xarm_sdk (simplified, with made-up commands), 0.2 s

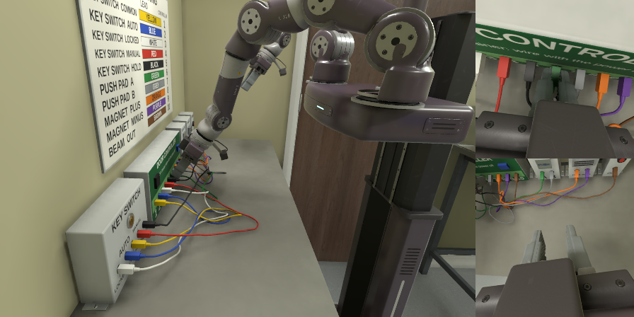R 319 -372 299, 56 12 -82, 17 -99 -3, 31. L 533 -61 60, 57 0 -82, -1 -100 -1, 11. Base. Camera 364 727 419, -2 -93 -36, -100 1 4
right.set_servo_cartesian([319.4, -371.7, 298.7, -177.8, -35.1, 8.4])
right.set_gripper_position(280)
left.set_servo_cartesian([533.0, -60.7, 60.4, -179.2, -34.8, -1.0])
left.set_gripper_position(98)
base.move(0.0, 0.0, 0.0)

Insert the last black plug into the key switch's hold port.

right.set_servo_cartesian([318.7, -371.4, 299.0, -177.9, -35.1, 8.4])
left.set_servo_cartesian([537.6, -60.0, 59.7, -179.1, -34.7, -0.9])
left.set_gripper_position(0)
base.move(0.1, 0.0, 0.0)
